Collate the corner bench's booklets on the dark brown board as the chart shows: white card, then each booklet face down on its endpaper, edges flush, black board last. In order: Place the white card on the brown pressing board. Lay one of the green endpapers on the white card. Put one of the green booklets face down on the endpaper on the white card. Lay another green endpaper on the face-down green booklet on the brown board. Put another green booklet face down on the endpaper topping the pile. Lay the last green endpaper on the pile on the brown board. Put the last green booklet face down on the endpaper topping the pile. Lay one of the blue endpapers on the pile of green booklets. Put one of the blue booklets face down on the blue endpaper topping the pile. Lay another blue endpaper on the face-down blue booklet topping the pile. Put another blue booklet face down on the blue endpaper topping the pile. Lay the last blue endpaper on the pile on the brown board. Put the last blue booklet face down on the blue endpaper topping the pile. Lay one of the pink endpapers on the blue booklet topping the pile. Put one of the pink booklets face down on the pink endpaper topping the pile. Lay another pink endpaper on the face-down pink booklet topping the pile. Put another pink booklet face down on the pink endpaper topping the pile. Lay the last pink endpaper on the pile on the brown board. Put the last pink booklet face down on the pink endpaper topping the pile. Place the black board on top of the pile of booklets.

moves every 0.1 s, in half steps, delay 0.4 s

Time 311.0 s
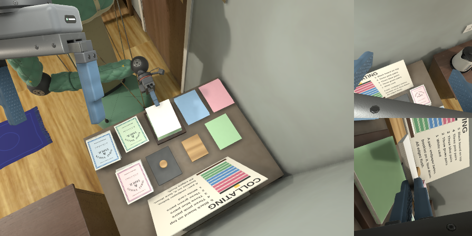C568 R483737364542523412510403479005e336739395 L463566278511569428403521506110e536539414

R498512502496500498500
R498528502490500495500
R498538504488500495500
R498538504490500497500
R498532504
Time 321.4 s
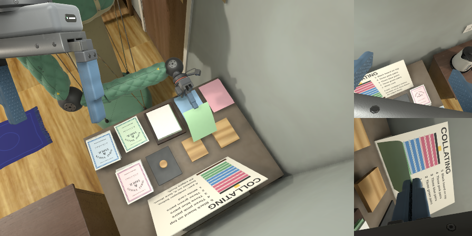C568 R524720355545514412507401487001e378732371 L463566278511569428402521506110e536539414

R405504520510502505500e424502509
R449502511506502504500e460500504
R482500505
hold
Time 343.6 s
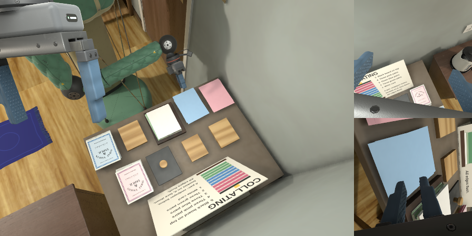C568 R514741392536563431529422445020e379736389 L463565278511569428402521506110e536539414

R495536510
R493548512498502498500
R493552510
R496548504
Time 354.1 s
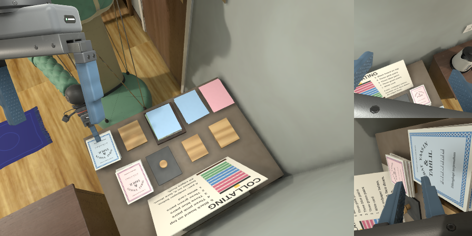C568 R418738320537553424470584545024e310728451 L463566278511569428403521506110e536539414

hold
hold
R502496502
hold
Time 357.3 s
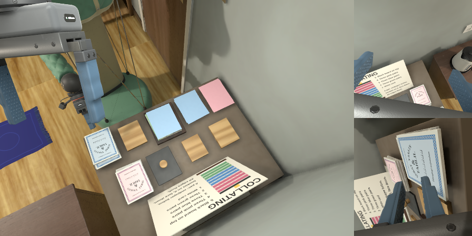C568 R410739336537550422479586546024e308717475 L463566278511569428402521506110e536540414

R498498502
hold
hold
hold
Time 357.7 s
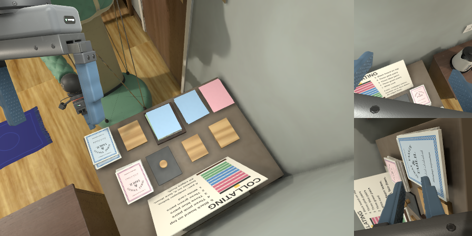C568 R410739336537550422479586545024e307717475 L463566278511569428403521506110e536539414

R498512506496500498500
R496528508
R497540510496500498500
R498542508496500498500e508498507
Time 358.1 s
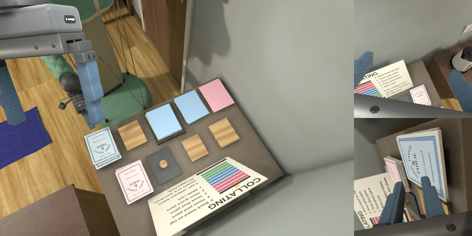C568 R410740336537550422479586546024e307717475 L463566277511569428403521506110e536539414

R498542506e498502494
R500534500e497508486
R502524498e503510486
R504512494e505512486
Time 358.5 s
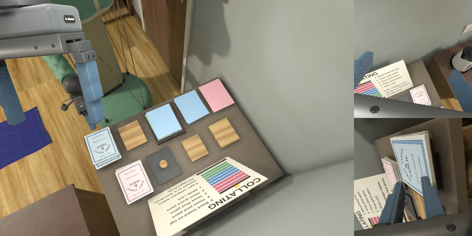C568 R410746337538548421480588543024e309715478 L463566278511569428403521506110e536539414

R505502488e507516478
R509498481e506520472
R507496486e507516476
Re503510486
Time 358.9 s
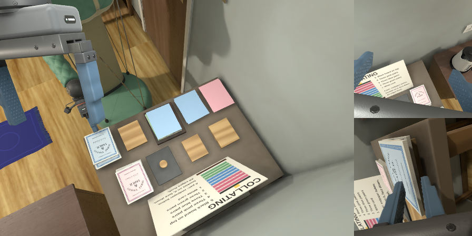C568 R410753337538547420480588542024e309715478 L463566277511569428403521506110e536539414

hold
hold
hold
Re489506483
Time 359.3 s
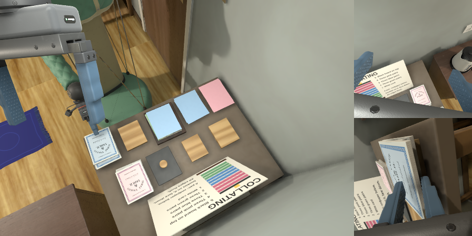C568 R412753333538547420480588543024e310718474 L463566277511569428403521506110e536539414

R500498502e476506469
Re468506462
R500496502498500498500e470506464
R500482500492500496500e489502489
R502468500484500493500e515498519
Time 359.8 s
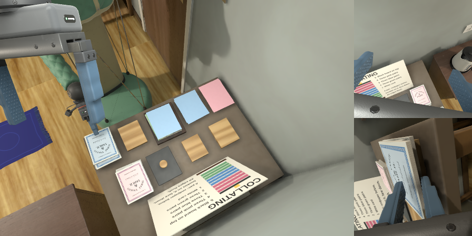C568 R411753334538547420480588543024e307718472 L463566278511569428403521506110e536539414

R502460500479500491500e530494534
R502464502481500491476e534496536
R500476502488500495500e525498520
R500488502e514502505
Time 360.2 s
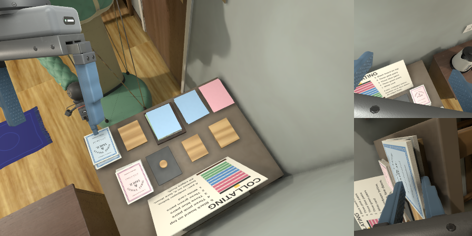C568 R411750333539542418482591538024e304717471 L462566277511569428403521506110e536539414

Re506504496
R500498502
R504478502498498506500
R510450503493494512500
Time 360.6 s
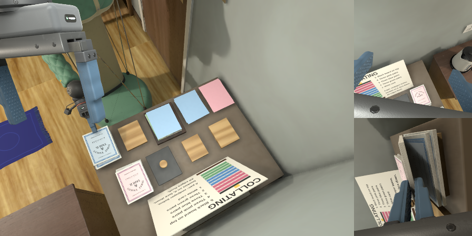C568 R412745333540532414486595529006e309716477 L463565278511569428402521506110e536539414

R520428507487492521500
R527420510482490527500e477514455
R539430516476486540500e479520445
R551450521471482550500e482526435
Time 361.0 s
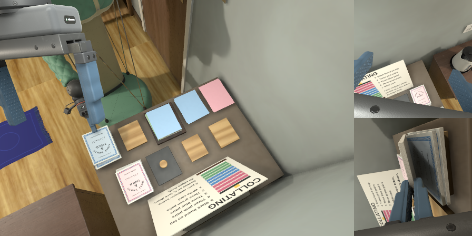C568 R412742333540532414484595527005e309716477 L463566277511569428403521506110e536539414

R566466528466478562500
R580468535461472577500
R589472541457470587500e508542395
R593476544455470591500e521546388
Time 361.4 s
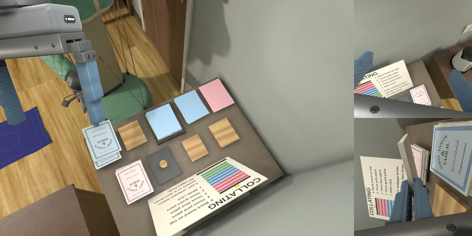C568 R419728335540529413460591512005e303718469 L463566278511569428403521506110e536539414

R591484543455472591500e536544396
R589488541455472591500
R582498537457472587500
R578504537459472587500e553530421
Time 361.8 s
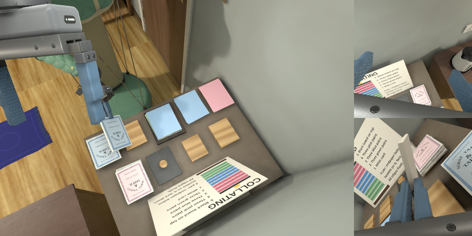C568 R438722344541527413415545474005e304727448 L463566277511569428403521506110e536539414

R576514537457474587500e555526424
R578522535455474589500e562524428
R576528535455474591500e564522436
R574530534457474589500e567518442
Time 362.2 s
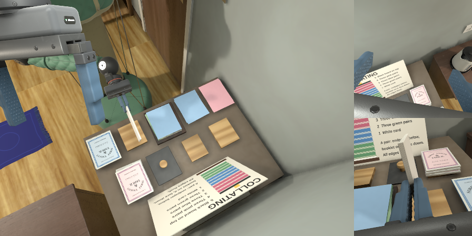C568 R456721352541526413416475453005e313734431 L463566277511569428403521506110e536539414

R568530532461476583500e563514450
R560528528464480572500e557512456
R548524523472484560500
R535516518479488545500
